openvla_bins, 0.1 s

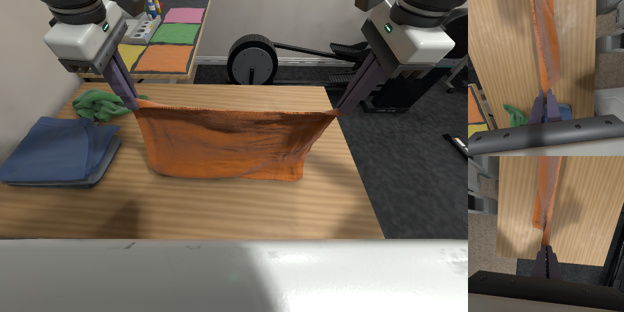R 246 -111 382, 1 47 88, 3 -88 47, 3. L -227 -122 389, -9 46 88, -3 88 -47, 6. Base. Head 0 57. Camera 1329, 0 -54 -84

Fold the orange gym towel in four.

128 123 137 130 128 128 12 129 124 136 130 128 128 15 128 128 128 128 128
